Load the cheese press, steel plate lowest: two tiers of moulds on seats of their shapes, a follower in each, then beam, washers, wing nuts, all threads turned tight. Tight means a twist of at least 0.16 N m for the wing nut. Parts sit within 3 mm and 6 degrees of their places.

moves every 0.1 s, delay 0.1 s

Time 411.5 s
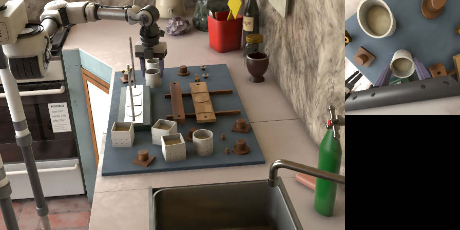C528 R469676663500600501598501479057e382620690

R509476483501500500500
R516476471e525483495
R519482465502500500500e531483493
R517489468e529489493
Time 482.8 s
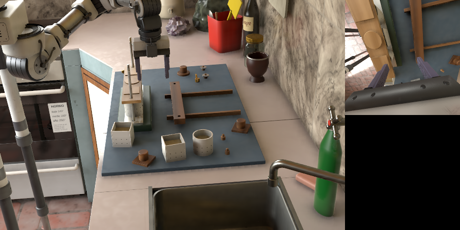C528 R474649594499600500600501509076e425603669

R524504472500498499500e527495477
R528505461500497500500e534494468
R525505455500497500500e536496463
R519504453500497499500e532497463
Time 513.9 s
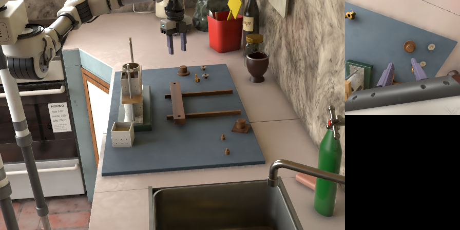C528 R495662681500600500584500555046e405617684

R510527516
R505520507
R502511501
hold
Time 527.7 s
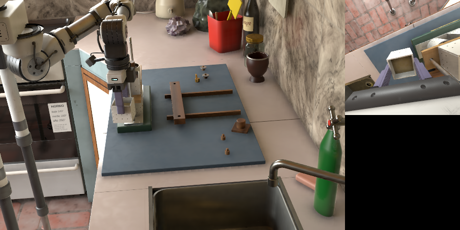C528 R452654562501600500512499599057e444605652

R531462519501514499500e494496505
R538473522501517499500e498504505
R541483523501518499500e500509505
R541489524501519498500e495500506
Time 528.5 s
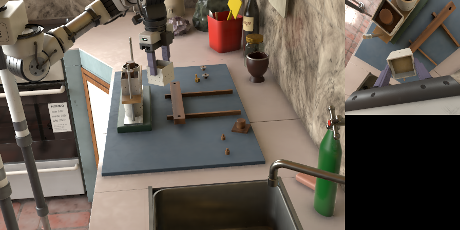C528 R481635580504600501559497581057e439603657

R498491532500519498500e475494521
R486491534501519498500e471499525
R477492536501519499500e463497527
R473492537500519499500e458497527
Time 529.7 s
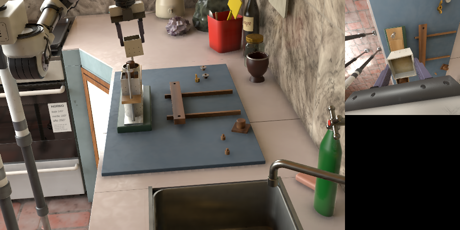C528 R455632627508600494599493512057e387604685

R493534510500505500500e478508503
R497527503e486501501
R499517501e494503501
R500508500e498503501
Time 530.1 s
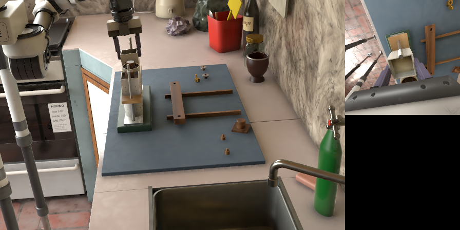C528 R452646631507600493600493505057e377609688

hold
hold
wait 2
R500500501
R499502501
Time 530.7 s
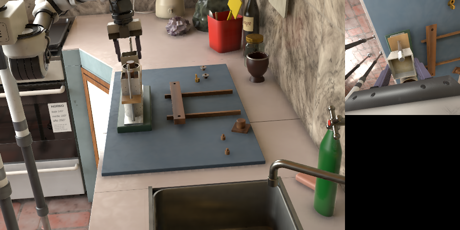C528 R452646631507600493600493505057e377609688

R500504500
R502504498
R503503498501500501500
R502502498502500503500
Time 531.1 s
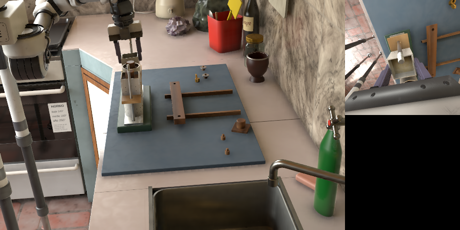C528 R453648631507600493600493505057e377610688

R501501499503500504500
R501501499504500504500
R501502499504500504500
R500503500503500503500
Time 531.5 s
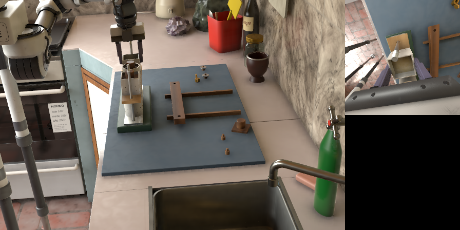C528 R453649630502600499600499505057e381607687

R500503500502500502500
hold
R500500500500500500500
hold
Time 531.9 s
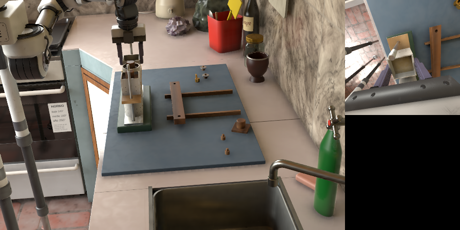C528 R453649630499600501600501505057e384605686

hold
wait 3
R500500500499500500510
hold
hold
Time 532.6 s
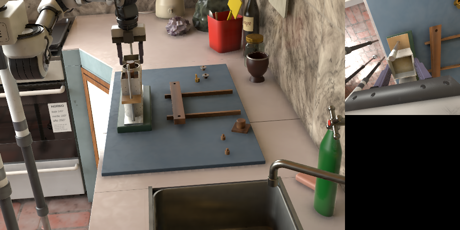C528 R453649630499600500600501505064e383606687

hold
R500497500
R500488500
R504479497500500499500
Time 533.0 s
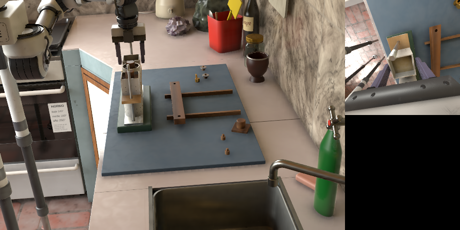C528 R453648630499600500600501505067e383606687

R516475490
R529477482500500500479e534480488
R540489475e545481484
R545501471e550488483
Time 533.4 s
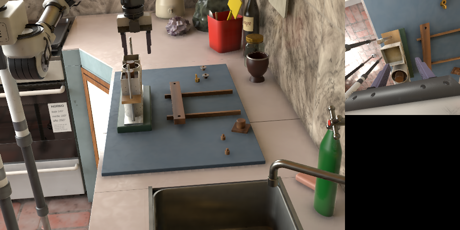C528 R462639625500600500600500505067e391600683

R545508470e551495481
R546512471e548499480
R546514471e547502478
R546514471e545503476
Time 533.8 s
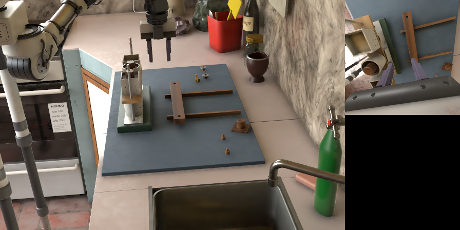C528 R481642611500600500600500505046e413597674

R545514471e543506474
R545515472e542509472
R545515471e540509469
R546515471e539510466
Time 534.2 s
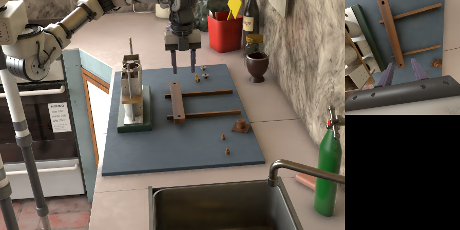C528 R500648598500600500600500505046e432599662

R546514471e536511464
R546515472e534513462
R545516472e532514459
R545518472e530515455
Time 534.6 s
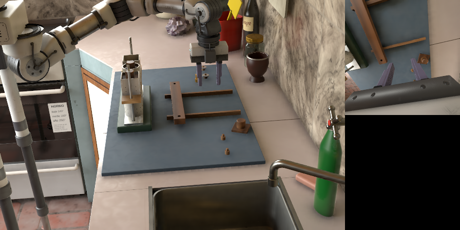C528 R519653585500600500600500505046e447603646

R543521473
R539525475
R531529481
R521528488
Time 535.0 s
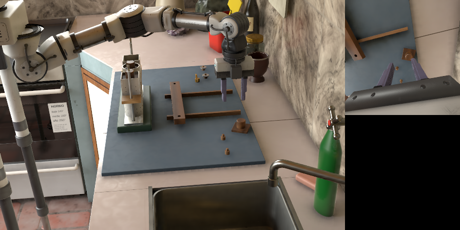C528 R536662574501600500600499505046e459611625

R510523495
R503516499
hold
hold
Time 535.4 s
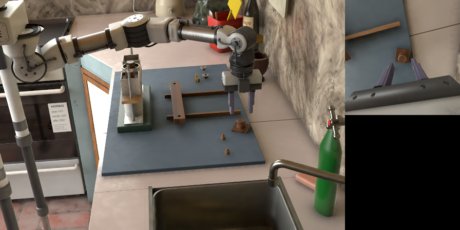C528 R540670571501600500600499505046e462617619

hold
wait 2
R500506500
R500512500e499502502
R500517500
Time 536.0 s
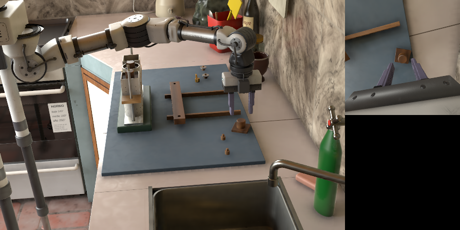C528 R540672571502600500600498505046e462618619

R500517500
R500514500
R500509500
R500505500
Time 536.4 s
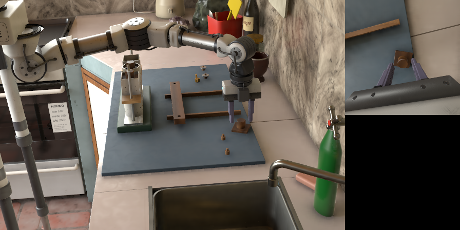C528 R540678571501600500600499505046e462621620

hold
R500500500
R500499500500500499473
hold
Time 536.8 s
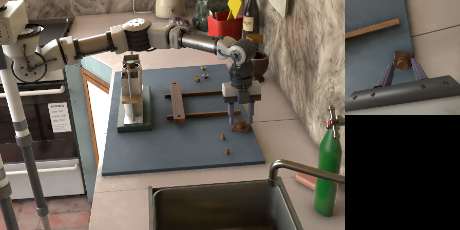C528 R540679571502600500600498505046e462621620

R500500500
hold
hold
hold
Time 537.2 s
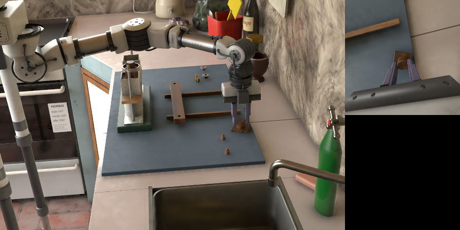C528 R540679571502600500600498505027e462621620

R500500500500500500492
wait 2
R499490500
R497479502
R487468509500498500500e492480516
R476464516500496500500e487476529
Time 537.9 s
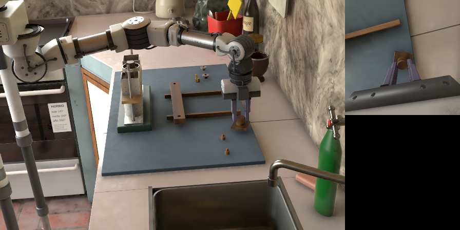C528 R539675572503600500600497505027e462619621

R467465522501495501500e480474537
R461470525501495502500e477476539
R457475527502495502500e473478540
R456477528502494502500e471481539
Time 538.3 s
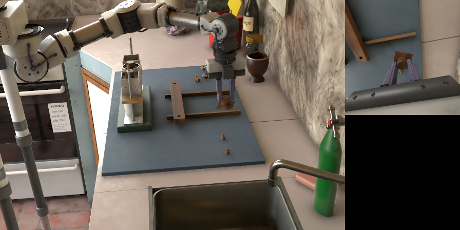C528 R524659582502600501599498512027e451606640

R455478529502494502500e469481536
R455479529501494502500e467481534
R455479529502494502500e465484532
R455479528502494502500e468496531
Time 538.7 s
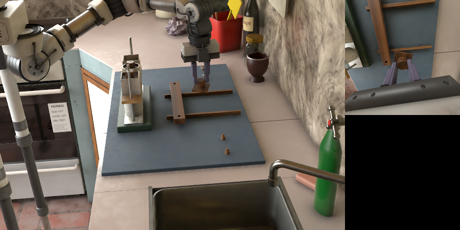C528 R508651593500600504598499520027e441600652

R455479528501494503500e467499530
R456479529501494503500
R456479529502494502500
R455479528502494502500
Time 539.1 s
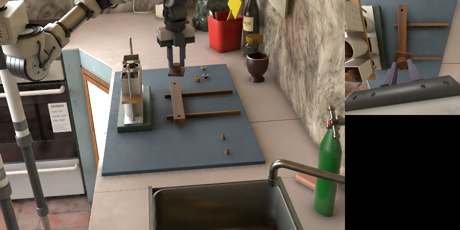C528 R490643606497600506596501528027e427597666

R455479529501494502500e456489519
R455480529501494502500e454490517
R454483529502493503500e453492515
R455487528502494503500e454498514
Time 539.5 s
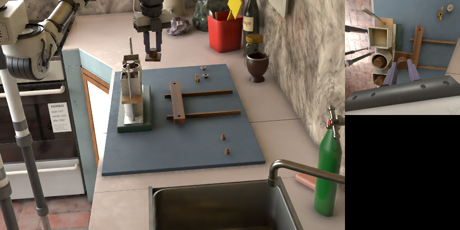C528 R471634618495600508593502537027e408593675

R462497524501495502500e460504513
R470508519501496502500e468508511
R483513511e482507507
R494513504500499501500
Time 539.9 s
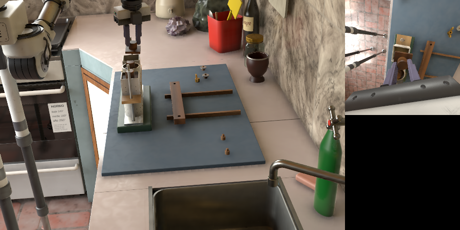C528 R455632629492599509590503544027e391594681

R499508501
hold
hold
hold
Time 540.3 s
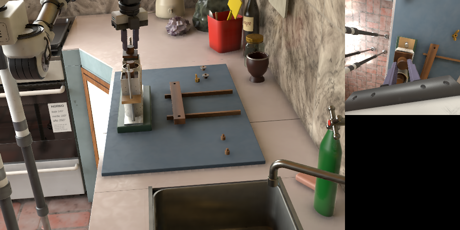C528 R453636630491599509589504544027e389596682

hold
R500501500
R501504500
R501505499
R502504498
R503504498500500499500
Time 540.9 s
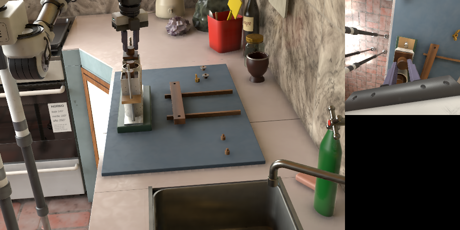C528 R453637630491599509589504544027e390596682

R502504499498500497500
R500504500496500495500
R498504501495500494500
R498504502495500494500
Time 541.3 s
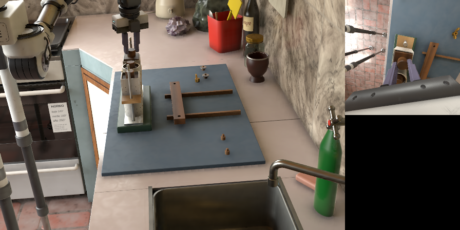C528 R454639630495600506590502544027e388599683

R499504501495500495500
R499505501
R500505500
R500506500e498499500
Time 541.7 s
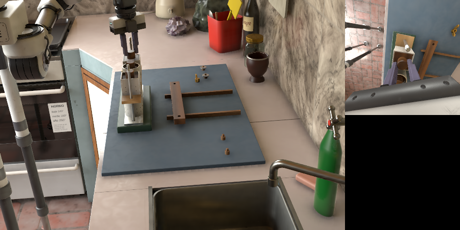C528 R453641630501600500590499544027e384604686

R500506500
R500505500
R500503500
R500500500
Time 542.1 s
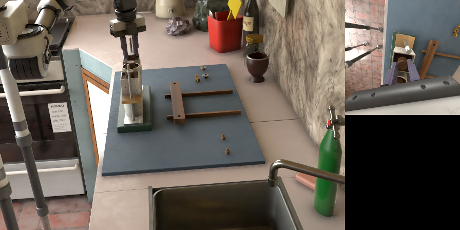C528 R453643630501600500590499544027e383604686

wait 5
R500500500500500500510
hold
hold
hold
